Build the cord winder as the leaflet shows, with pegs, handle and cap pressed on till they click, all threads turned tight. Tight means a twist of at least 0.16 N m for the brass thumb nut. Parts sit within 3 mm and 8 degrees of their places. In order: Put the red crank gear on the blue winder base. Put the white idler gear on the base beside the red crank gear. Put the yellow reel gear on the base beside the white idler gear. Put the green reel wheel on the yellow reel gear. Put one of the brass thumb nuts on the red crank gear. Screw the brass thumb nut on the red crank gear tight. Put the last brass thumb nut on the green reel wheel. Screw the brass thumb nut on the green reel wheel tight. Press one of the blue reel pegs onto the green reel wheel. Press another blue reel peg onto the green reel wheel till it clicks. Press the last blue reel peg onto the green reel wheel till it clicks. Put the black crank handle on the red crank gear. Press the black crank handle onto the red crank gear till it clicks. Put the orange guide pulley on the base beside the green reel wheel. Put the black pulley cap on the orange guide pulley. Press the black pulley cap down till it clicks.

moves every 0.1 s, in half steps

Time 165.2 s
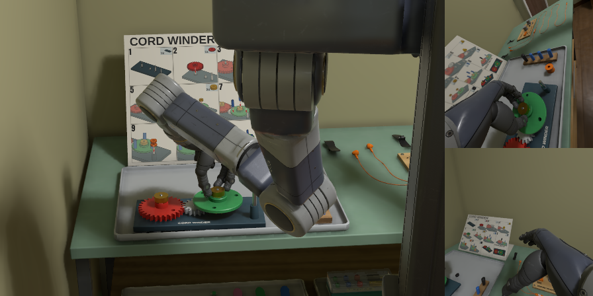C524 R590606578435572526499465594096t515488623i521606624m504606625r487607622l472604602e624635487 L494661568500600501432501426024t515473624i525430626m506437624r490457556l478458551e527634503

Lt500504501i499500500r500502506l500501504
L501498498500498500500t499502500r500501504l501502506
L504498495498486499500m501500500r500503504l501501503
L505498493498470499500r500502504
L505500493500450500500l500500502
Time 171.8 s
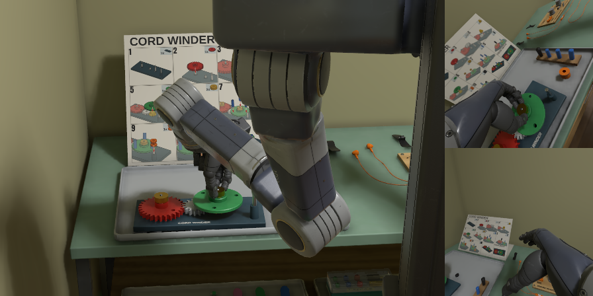C524 R590606578435572526499465594096t515488623i521606624m504606625r487607622l472604602e624635487 L495661568500600500458500409018t518470624i524435625m506438624r490460560l479460554e531638494

L503498499500540500500t500469486r500499497l500499498
L503498497500538500500
L503498497500534500500
L505498498500526500500t494470487i498518494r499499499l500499498
L506498496498518499500
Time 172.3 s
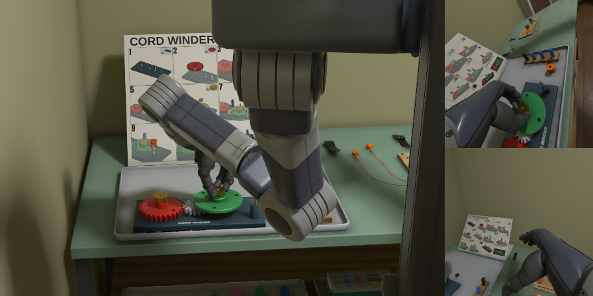C524 R590606578435572526499465594096t515488623i521606624m504606625r487607622l472604602e624635487 L495661568499600501434500425017t523469623i524433625m505439624r490459557l478458552e527635501

L506498496498512499500t490470487m500510495r500499499
hold
hold
hold
L507498494500502500500
hold
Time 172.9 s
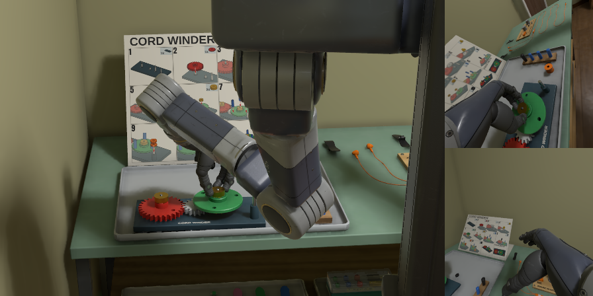C524 R590606578435572526499465594096t515488623i521606624m504606625r487607622l472604602e624635487 L494661568500600500432500427017t515468623i524433625m505439624r490458556l478458551e526635502

hold
L503498497500500500500
hold
L503498497
hold
L501498498500500500500
Lt497471488r499499499
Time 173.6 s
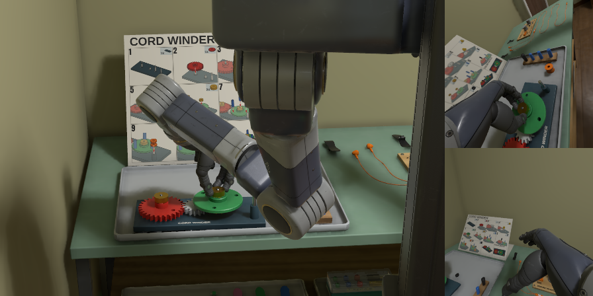C524 R590606578435572526499465594096t515488623i521606624m504606625r487607622l472604602e624635487 L494661568500600501433500426017t515468623i524433625m505440624r490458556l478458551e526635502

hold
hold
L503498497t498478491i498514495m500507497
L507498494498504499500t506496499i499505499m500501500
L506498490t510512504i500498500m500495502
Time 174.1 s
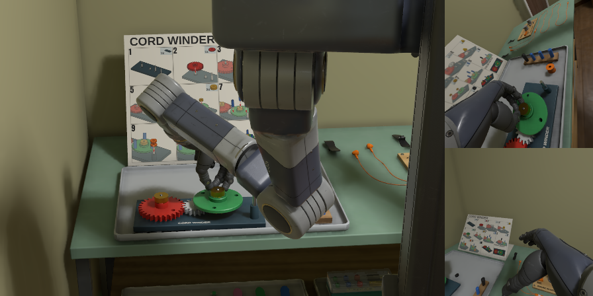C524 R590606578435572526499465594096t515488623i521606624m504606625r487607622l472604602e624635487 L494661569500600501432501426004t505458619i524435625m505444622r490457556l478458551e526635503

L506500490497504501500t510513504i500496500m500494501
Lt509511503i500495500m500493501
Lt507507501i500495500m500494500
Lt504507501m501492502r500502504l500502504
Lt501505501i500500501m501493502r500501503l500501503
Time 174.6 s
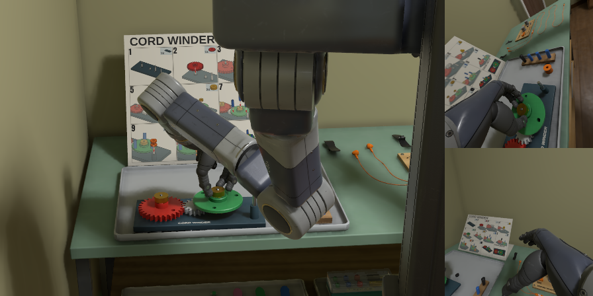C524 R590606578435572526499465594096t515488623i521606624m504606625r487607622l472604602e624635487 L495661568499600500431500427028t515474623i524428625m505433624r490458556l478459552e526635502

Lt500503501i500502500m501496501r500502507l501502505
Lr500501504l500500503
Ll500500503
Lr500500502l500500502
hold
Lr500500502l501500501
Lr500500502l501500501
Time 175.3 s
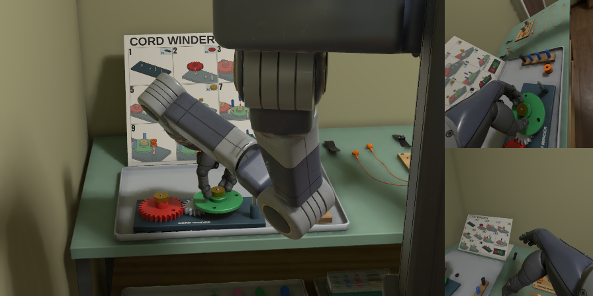C524 R590606578435572526499465594096t515488623i521606624m504606625r487607622l472604602e624635487 L495661568499600500431499427032t515477624i524430625m506429625r490460564l478460558e526635502

L501496498r500500502
L501484498
L506470496500498500500t500496500i500503500m500503500l500501501
L530468495501490498500t500495499i499501500m500501500
L554472494501480498500t501484496i499506499m500507498r500500498l500500499
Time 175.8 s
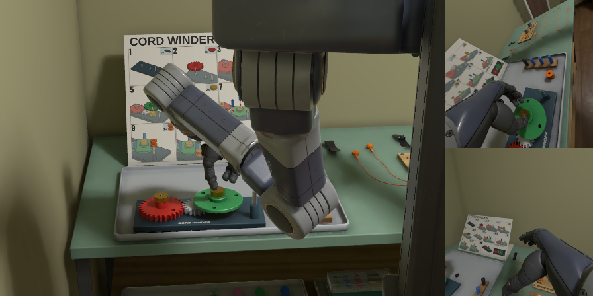C524 R590606578435572526499465594096t515488623i521606624m504606625r487607622l472604602e624635487 L499656567500600500435500424027t515473624i524432625m506431625r490460566l478461559e528635502

L559482494500458500500t500497500i500501500m500501500r501500500l501500500
L552490494500438500500t501488497i499506499m500506498r500500498l501500499
L548496494502430501500t499506502i500499501m500499501r500500501l500500501e529524415
L551496493502428501500t500495499i500503500m500503500r500500499l500500499e518520414
L559496494503428499500t499508502i501498501m500498502r500500501l500500501
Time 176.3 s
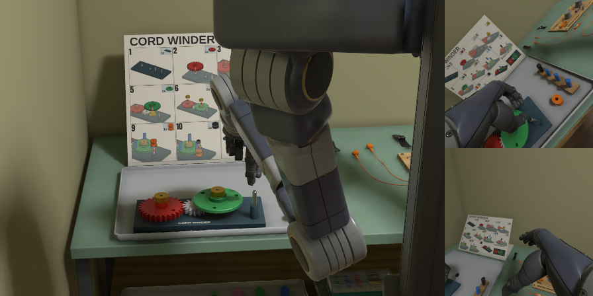C524 R590606578435572526499465594096t515488623i521606624m504606625r487607622l472604602e624635487 L512654566499600500482500402017t515467623i523435625m506435624r490460565l479461559e536641482

L563498494503430499500r500500501
L565500495503430499500
L567500495502428501500m500499500
L563502494502426501500
L557502493502428501500
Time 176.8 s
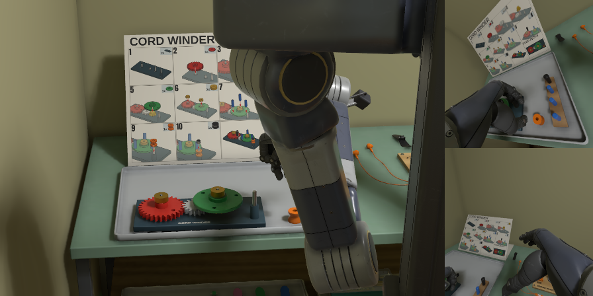C524 R590606578435572526499465594096t515488623i521606624m504606625r487607622l472604602e624635487 L531654565498600502553503415023t515472624i524434625m506434625r490460566l479461560e540641472

L548504494502428501500e573470517
L543504496502432501500
L545508495502448501500
L545514495502468501500
L535520495500486500500
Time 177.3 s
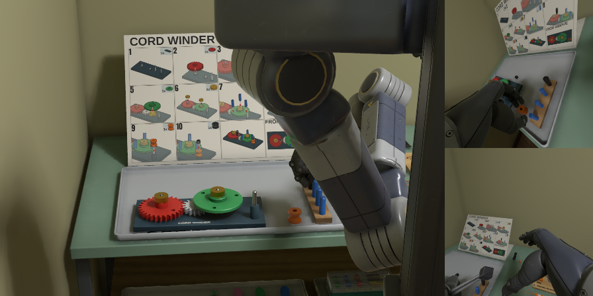C524 R590606578435572526499465594096t515488623i521606624m504606625r487607622l472604602e624635487 L544657564496600502585504448023t515472624i524434625m506434625r490460566l479461560e554634475

L519522497
L508516497
L503506499
hold
L499498497500500500500
L499500497
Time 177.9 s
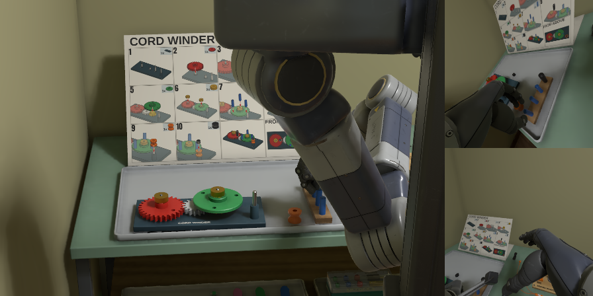C524 R590606578435572526499465594096t515488623i521606624m504606625r487607622l472604602e624635487 L546660564496600502586504448023t515472624i524434625m506434625r490460566l479461560e555634475

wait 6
L496498498
hold
hold
hold
L501500498
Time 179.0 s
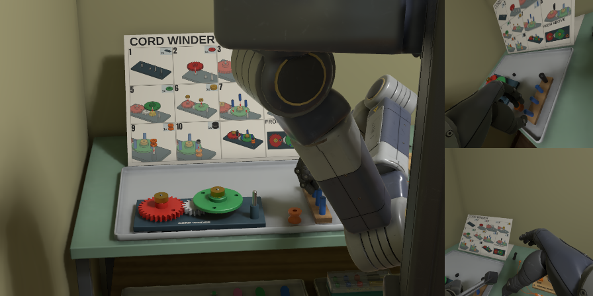C524 R590606578435572526499465594096t515488623i521606624m504606625r487607622l472604602e624635487 L545660564496600502585504448023t515472624i524434625m506434625r490460566l479461560e555634475

L503500499
L504502500
L503506499
L499508497
L499508497
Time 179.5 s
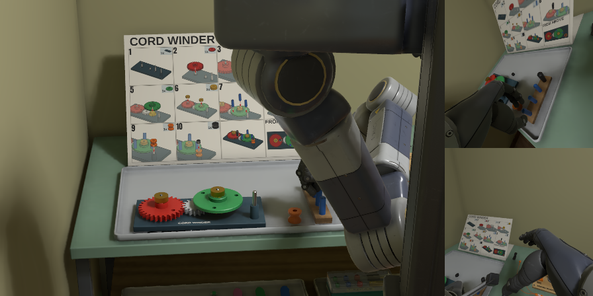C524 R590606578435572526499465594096t515488623i521606624m504606625r487607622l472604602e624635487 L546661564496600502585504448023t515472624i524434625m506434625r490460566l479461560e554634475

L498508499
L498508499
L499508497t500497500i500502500m500501500
L499508497t501493499i499504499m500503499r500500498l500500499
L499510497t500495500i500505500m500505500r499500500l501500500
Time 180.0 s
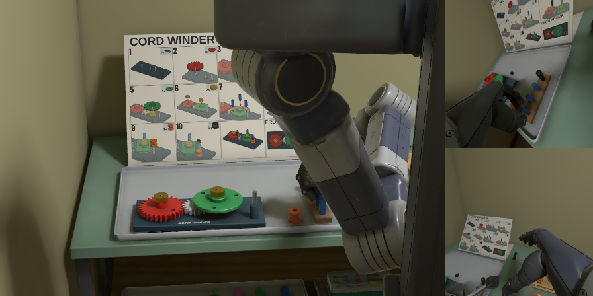C524 R590606578435572526499465594096t515488623i521606624m504606625r487607622l472604602e624635487 L546664564496600502586504448019t515469624i524436625m506435625r490460566l479461559e554635475

L499510497t500497500i500505500m500505500r500500501
Lt500498500m500504500r500500501l500500501
L500502500t500497500i500505500m500505500
Lt500497500i500505500m500505500
L499498497t500497500i500505500m500505500
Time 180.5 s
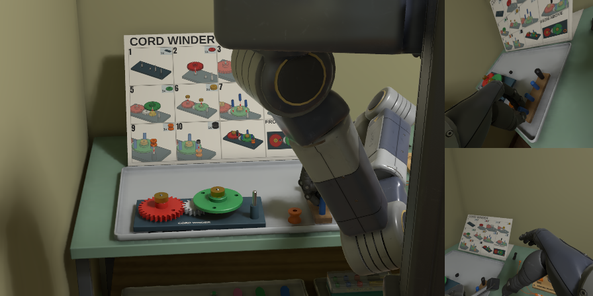C524 R590606578435572526499465594096t515488623i521606624m504606625r487607622l472604602e624635487 L546666564496600502585504448007t515465624i524443626m506442625r490460566l478461560e553635474

Lt500501500i500506500m500505500
Lt500499500i500501500m500501500
Lt500493498i499502499m500502499r500500499l500500499
Lt501486496i498503498m500503498r500500497l501500497
Lt502484495i498506497m500506497
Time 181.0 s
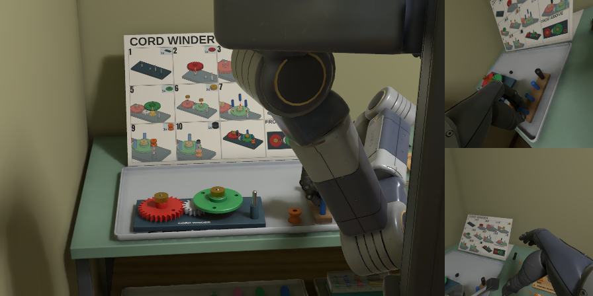C524 R590606578435572526499465594096t515488623i521606624m504606625r487607622l472604602e624635487 L546665564496600502585504448004t515464624i524445626m506444626r490460565l479461559e553635474

Lt502487495i499507497r500500497l501499497
Lt501487496i499509497m499507497r500500497l501500497
Lm499507496r500500497l500500498
Lr500500497l500500498
L498490499
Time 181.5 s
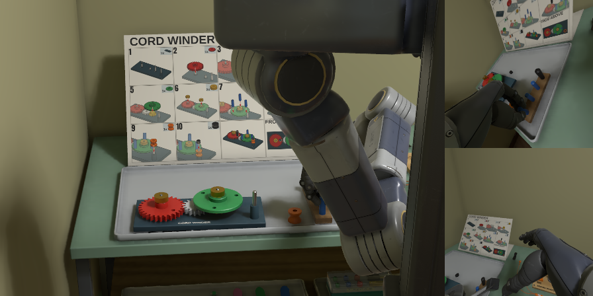C524 R590606578435572526499465594096t515488623i521606624m504606625r487607622l472604602e624635487 L546665564496600502585504448002t515463624i525446625m506445625r490460560l479460555e553635474

L498476499i498506497r500499497l500499498
L493454497
L480430496e521486513
L455424494r500499498l500499498e517486516
L428436492
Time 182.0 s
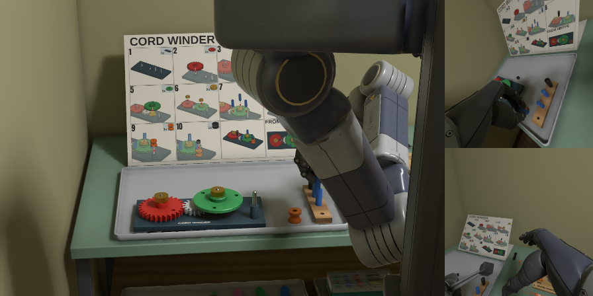C524 R590606578435572526499465594096t515488623i521606624m504606625r487607622l472604602e624635487 L541652564497600502585504448002t515463624i524446625m506445625r490459557l478459552e556633477

L409456490499498502500
L397474487498498504500i498507498r499498499
L394488489500498504500
L394498489
L396506489498498504500e475510509
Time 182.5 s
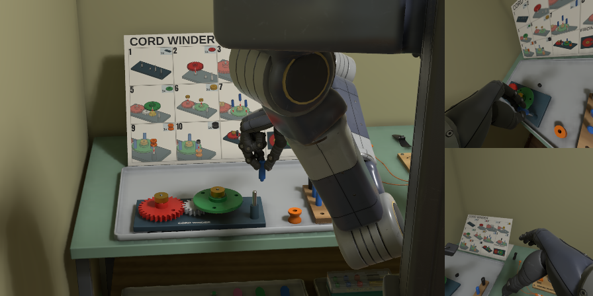C524 R590606578435572526499465594096t515488623i521606624m504606625r487607622l472604602e624635487 L514645561494600502586506449002t515463624i524446625m506445625r490457556l478458551e550636480

L401514489498498504500e477510508
L413524490
L430534491
L453538493
L476534496
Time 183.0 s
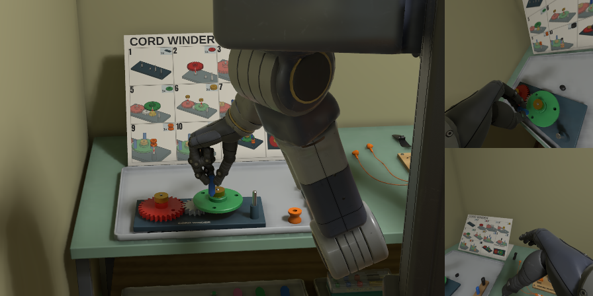C524 R590606578435572526499465594096t515488623i521606624m504606625r487607622l472604602e624635487 L493653559493600501586506450002t515463624i524446625m506445625r490457556l478458551e542639479

L492524499
L499512497
L501504498
hold
hold
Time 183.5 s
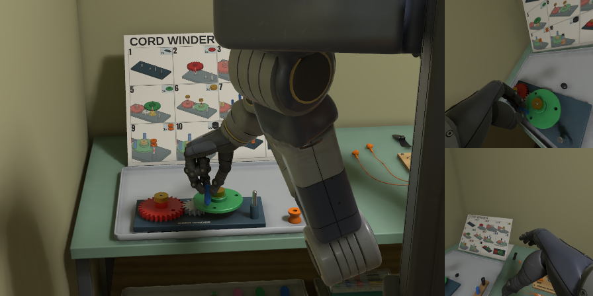C524 R590606578435572526499465594096t515488623i521606624m504606625r487607622l472604602e624635487 L492656559493600501586507450002t515463624i524446625m506445625r490457556l478458551e540640478

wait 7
L503498497t502483493i497509496m500508496
L507498494t502482493i497510496m500509496
L507498494t502481493m499510496
L507500494i497511496
L507500494
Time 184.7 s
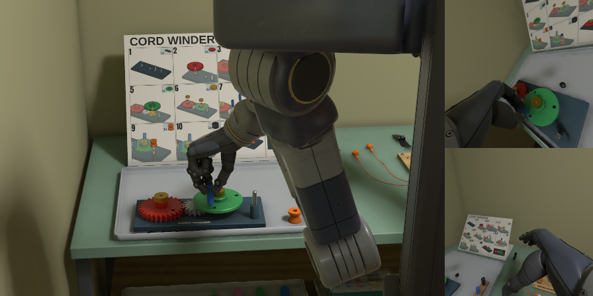C524 R590606578435572526499465594096t515488623i521606624m504606625r487607622l472604602e624635487 L493656559493600501586507450001t516462624i524446626m506445625r490457556l478458551e540641476

L506498496
L506498496
L509500495
hold
hold
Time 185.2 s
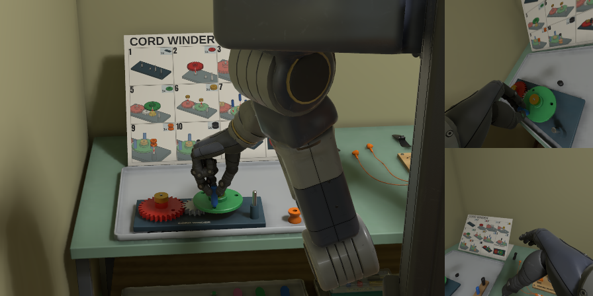C524 R590606578435572526499465594096t515488623i521606624m504606625r487607622l472604602e624635487 L495656558493600501586507450001t516462624i524446626m505445625r490457556l478458551e539641475

L499502497
L501504498
L501506498
L499506497
L500506496
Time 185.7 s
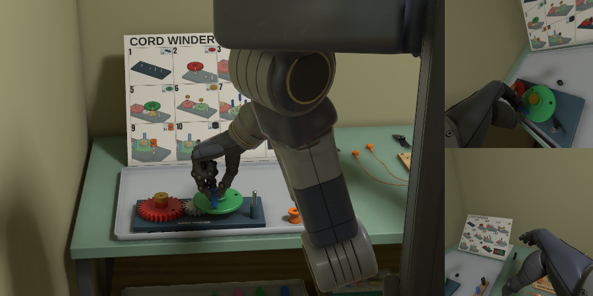C524 R590606578435572526499465594096t515488623i521606624m504606625r487607622l472604602e624635487 L495657558493600501586507450001t516461624i524446626m505446625r490457556l478458551e539641475

L498508495
L498510495
L499510493
L500510496t500483493
L499510497
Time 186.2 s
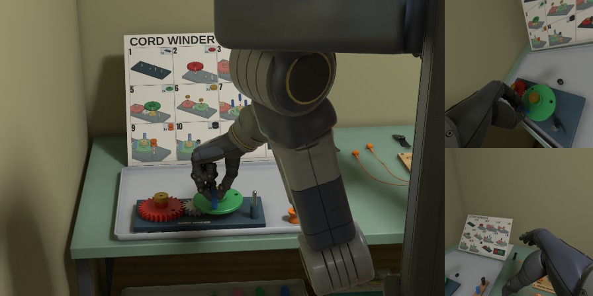C524 R590606578435572526499465594096t515488623i521606624m504606625r487607622l472604602e624635487 L495658557492600502586507450001t516461624i524446626m505446625r490457556l478458551e537642473

L499510497
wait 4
L499510497
L499512497
L499514497
L499516497
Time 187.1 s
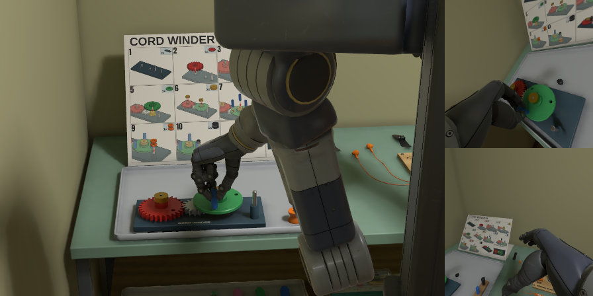C524 R590606578435572526499465594096t515488623i521606624m504606625r487607622l472604602e624635487 L495658557492600502586508450001t515462624i524446626m505446625r490457556l478458551e537642473

L499518497
L499520497
L499522497
L499524497t502482493i498510496
L498524499
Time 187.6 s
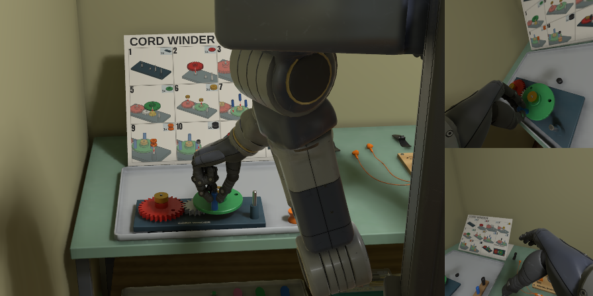C524 R590606577435571526499465594096t515488623i521606624m504606625r487607622l472604602e624635487 L495660557492600502586508450000t516461624i524446626m505446625r490457556l478458551e536642472

L496522498
hold
L497522497
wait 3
L497516497t501484494m500508496
L497510497t501485495i497509497
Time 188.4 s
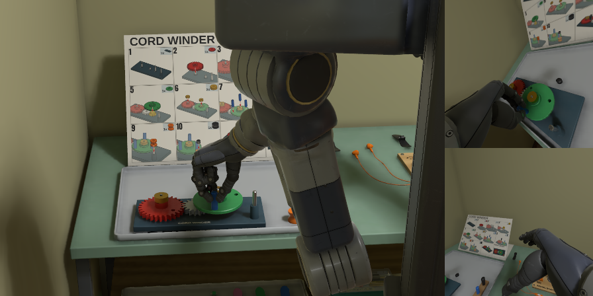C524 R590606578435571526499465594096t515488623i521606624m504606625r487607622l472604602e624635487 L495660557492600502586508450000t516461623i524446626m505446625r490457556l478458551e536642472

L497504497t501486495m500507496
L497500497m500507497
L498496499t501487495i498509496
L498494499
L498494499
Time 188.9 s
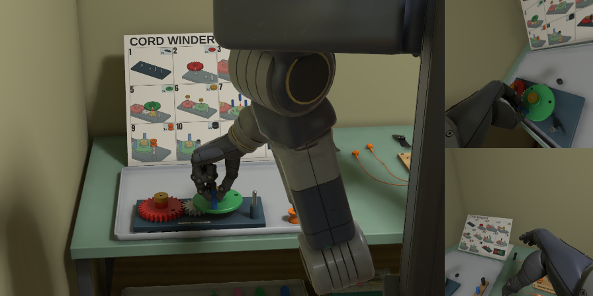C524 R590606578435572526499465594096t515488623i521606624m504606625r487607622l472604602e624635487 L495659558493600501586507450001t516461623i524445626m505445625r490457556l478458551e538642474

L499494497t501488496i498508497
L499496497502504501500
L496498498502512501500
L492498499500520500500
L490498498500526500500
